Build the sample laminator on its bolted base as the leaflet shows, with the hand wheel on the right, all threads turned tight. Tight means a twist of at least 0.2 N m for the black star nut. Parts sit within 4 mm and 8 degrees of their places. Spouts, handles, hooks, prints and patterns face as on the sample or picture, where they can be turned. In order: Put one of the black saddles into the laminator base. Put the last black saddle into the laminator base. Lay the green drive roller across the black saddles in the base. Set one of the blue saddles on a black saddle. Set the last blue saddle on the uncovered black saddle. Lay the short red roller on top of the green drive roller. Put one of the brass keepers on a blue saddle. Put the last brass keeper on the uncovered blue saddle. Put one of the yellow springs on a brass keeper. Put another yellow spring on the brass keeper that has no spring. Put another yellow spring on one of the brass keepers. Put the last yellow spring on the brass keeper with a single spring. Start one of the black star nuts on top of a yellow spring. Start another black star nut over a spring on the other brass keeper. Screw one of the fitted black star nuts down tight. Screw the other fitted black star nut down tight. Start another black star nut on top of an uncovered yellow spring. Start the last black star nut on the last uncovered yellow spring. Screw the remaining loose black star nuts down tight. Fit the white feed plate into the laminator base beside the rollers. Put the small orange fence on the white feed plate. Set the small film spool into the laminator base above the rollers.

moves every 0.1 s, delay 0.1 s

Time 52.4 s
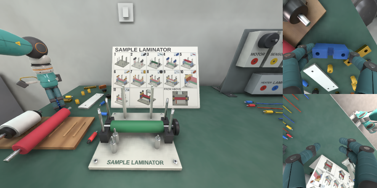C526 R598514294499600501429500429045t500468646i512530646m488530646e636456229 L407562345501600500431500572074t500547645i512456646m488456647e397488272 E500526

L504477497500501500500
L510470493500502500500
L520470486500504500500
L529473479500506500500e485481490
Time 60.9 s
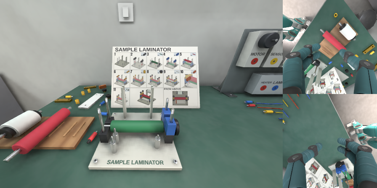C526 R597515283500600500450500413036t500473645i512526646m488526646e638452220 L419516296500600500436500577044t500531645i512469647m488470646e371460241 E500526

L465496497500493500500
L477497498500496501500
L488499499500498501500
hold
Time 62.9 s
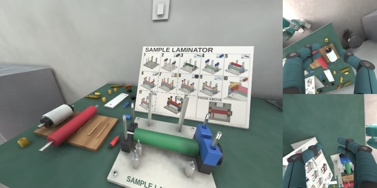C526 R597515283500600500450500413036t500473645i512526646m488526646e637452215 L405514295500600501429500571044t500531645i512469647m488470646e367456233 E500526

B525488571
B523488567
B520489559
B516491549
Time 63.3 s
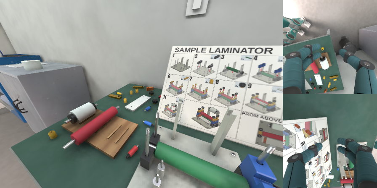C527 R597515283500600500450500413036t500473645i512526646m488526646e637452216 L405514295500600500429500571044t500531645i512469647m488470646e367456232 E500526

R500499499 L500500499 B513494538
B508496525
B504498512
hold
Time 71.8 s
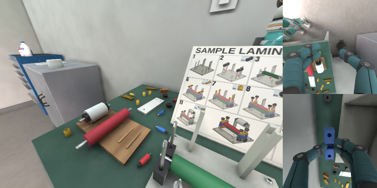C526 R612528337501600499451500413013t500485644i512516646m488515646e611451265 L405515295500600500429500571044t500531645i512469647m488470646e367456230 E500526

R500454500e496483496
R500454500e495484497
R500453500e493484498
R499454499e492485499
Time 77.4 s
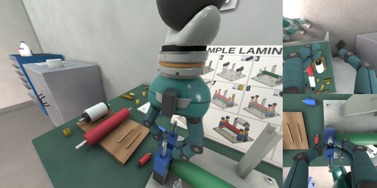C526 R517550282503600498585497447014t500485644i512517646m488516646e574446282 L405514295500600501429500571044t500531645i512469647m488470646e367456230 E500526

Rt500488501i500509500m500509501
Rt500494501i500504501m500504501
R500499500t500498500m500501500 L501500500t500505501i500496500m500495501
R500495500t500501500 L505502501i500495500m500494501
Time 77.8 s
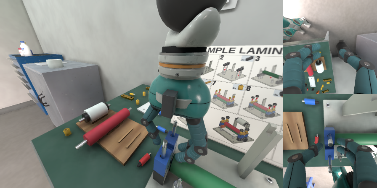C526 R517550282503600498585497447035t500473645i512525646m488525647e574446282 L405514295500600500429500571044t500531645i512469647m488470646e367456230 E500526

R500490500i500499500 L511505502500499500500t500505500m500495500
R500481500 L521510505
R501471500 L531515507500498500500
R501463501e510476488 L540519509500497500500
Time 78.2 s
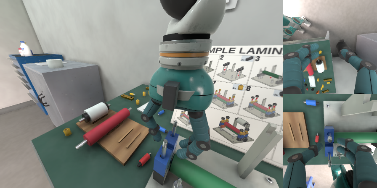C526 R517546282503600498585497447034t500474645i512525647m488525647e576444280 L410517296500600500429500570054t500537645i512465647m488465647e368458234 E500526

R504460501500502500500e512475485 L546522510500497500500
R511462502500507500500e519478483 L548523510500497500500
R521468503500513500500 L549523511500496499500
R533476505500521500500 L549524510500496499500
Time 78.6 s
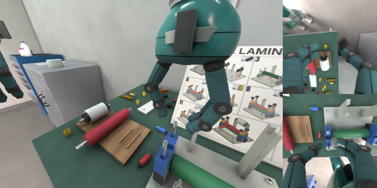C526 R519530282502600499582497443034t500474645i512525647m488525647e582434274 L429526300500600500426500567055t500537645i512465647m488465646e374466249 E500526

R542480507500527500500 L548523510500497500500
R547484508500530500500e542493472 L548523510500497500500
R550486509500532500500e540494469 L548523511500497500500
R550486509500532500500e539497467 L547523511501497500500
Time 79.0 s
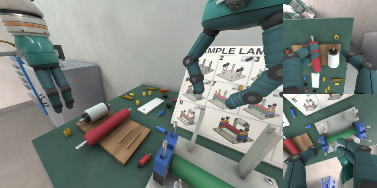C526 R536520285501600498556498417034t500474645i512525647m488525647e599430263 L450536304500600499422500563055t500537645i512465647m488465646e387475265 E500526

R550486509501532500500e538502466 L547522510501497499500
R550486508501532500500e533503466 L542519508500497499500
R551487508500532500500 L535517507500497500500
R550486508500532499500 L524512506
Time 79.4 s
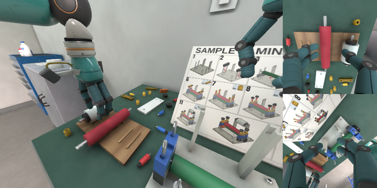C526 R558514288500600499510499401034t500474645i512525647m488525647e615430248 L470546309500600499419500559055t500537645i512465647m488465646e403483276 E500526

R550485509500532499500 L515506504
R550486508500532499500 L507503501
R549487508501532499500e515507475
R544488507501528499500
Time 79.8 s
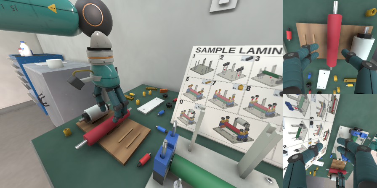C526 R580508292499600499462499407034t500474645i512525647m488525647e626434235 L478549310500600500418500558055t500537645i512465647m488465646e410486279 E500526

R536489506500523500500
R526494505500517499500
R515496503500510499500
R506497502500504499500
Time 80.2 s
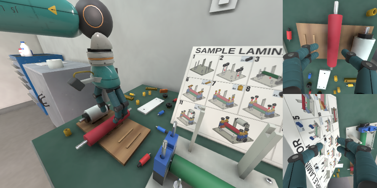C526 R596504294500600500432499427034t500474645i512525647m488525647e630437228 L478549310500600500418500558055t500537645i512465647m488465646e410486279 E500526

hold
R500500500500500500500
hold
L499501501500499500500
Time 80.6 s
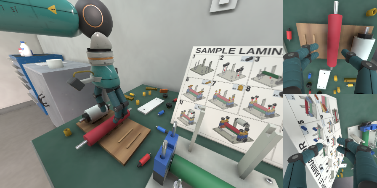C526 R598503295500600500429500429034t500474645i512525647m488525647e630437228 L478549310500600500418500558055t500537645i512465647m488465646e410486279 E500526

L497507501
L495514502
L494521502
L495525502t500496500i500504500m500504500
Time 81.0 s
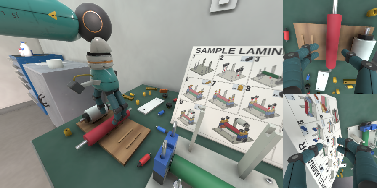C526 R598503295500600500429500429034t500474645i512525647m488525647e630437228 L476552311500600500418500557055t500537645i512465647m488465646e409487279 E500526

L497520501t500495500i500505500m500505500
L499512500i500505500
L500505500t500495500i500505500m500505500
L500503500t500495500i500505500m500505500
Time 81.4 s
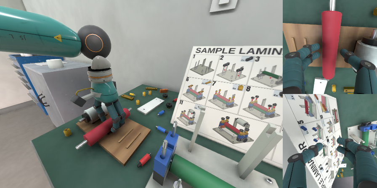C526 R598503295500600500429500429034t500474645i512525647m488525647e630437228 L475560311500600500418500557048t500533645i512469647m488468646e409491278 E500526

Lt500495500i500506500m500505500
L500502500t500495500i500505500m500505500
Lt500495500i500506500m500505500
Lt500495500i500500499m500505500
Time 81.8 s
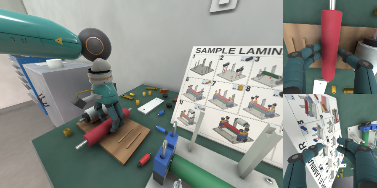C526 R598503295500600500429500429034t500474645i512525647m488525647e630437228 L475561311500600500418500557037t500528645i512474647m488473647e409492278 E500526

L500500500t500495499i500505499m500504499
Lt500482494i500515495m500514496
Lt500471486i500525491m500523491
Lt500468484i500527490m500526490
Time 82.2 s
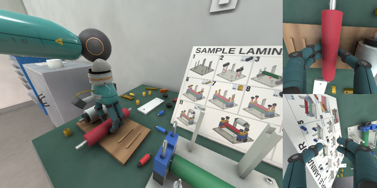C526 R598503295500600500429500429034t500474645i512525647m488525647e630437228 L475562311500600500418500557032t500525645i512476646m488476646e409492278 E500526

Lt500468484i500527489m500526490
L500499499
Lt500469485i500528489
hold
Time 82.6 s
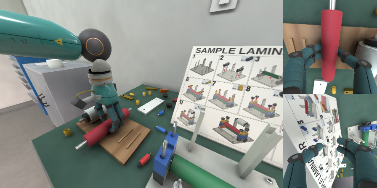C526 R598503295500600500429500429034t500474645i512525647m488525647e630437228 L475562311500600500418500557031t500524645i512476646m488476646e409492278 E500526

hold
L500494500
L500488500e498490502
L500479501
L500472501
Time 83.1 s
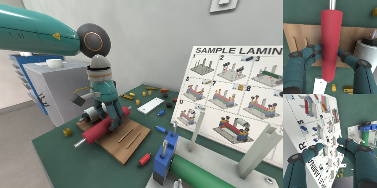C526 R598503295500600500429500429034t500474645i512525647m488525647e630437228 L475558311500600500418500557031t500524645i512476646m488476646e409490278 E500526

L501473500
L500481500
L500490500
hold
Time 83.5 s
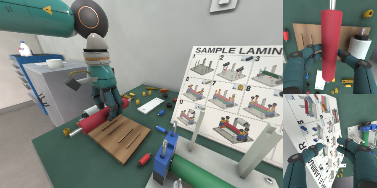C526 R598503295500600500429500429034t500474645i512525647m488525647e630437228 L475549311500600500418500557031t500524645i512476646m488476646e408485279 E500526

hold
hold
L501495496500501500500
L502490492500503500500
L504481485500505500500
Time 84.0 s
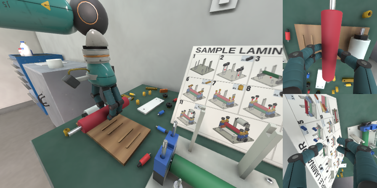C526 R598503295500600500429500429034t500474645i512525647m488525647e630437228 L475548310500600500419500558031t500524645i512476646m488476646e408484279 E500526

L506473478500508500500
L507465472500510500500
L508461468500511500500
L509459466500512499500
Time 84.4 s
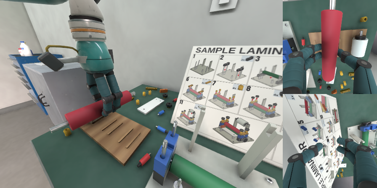C526 R598503295500600500429500429034t500474645i512525647m488525647e630437228 L478535300500600500427500568031t500524645i512476646m488476646e406479278 E500526

L509460467499512499500
L508463470499511500500
L507469475499509500500
L505479482499506500500
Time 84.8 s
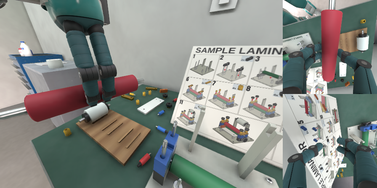C526 R598503295500600500429500429034t500474645i512525647m488525647e630437228 L481519286500600500439500580031t500524645i512476646m488476646e407470279 E500526

L503487489500504500500
hold
L501497499
L500499500
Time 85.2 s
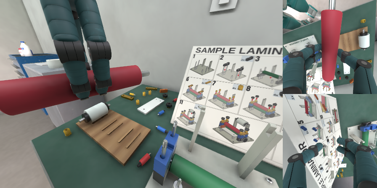C526 R598503295500600500429500429034t500474645i512525647m488525647e630437228 L482515282500600500443500582031t500524645i512476646m488476646e408467279 E500526

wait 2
B500501496
B500504488
B500506479
B500509471
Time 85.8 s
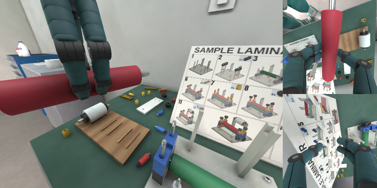C526 R598503295500600500429500429034t500474645i512525647m488525647e630437228 L482515282500600500443500582031t500524645i512476646m488476646e407467279 E500526

B500511463
B501513455
Lm500527489 B501515448
B501517442
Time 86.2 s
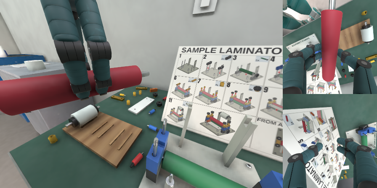C526 R598503295500600500429500429034t500474645i512525647m488525647e630438228 L482515282500600500443500582031t500524645i512476646m488476646e408467279 E500526

B501519437
B502520432
B502521427
B502522423
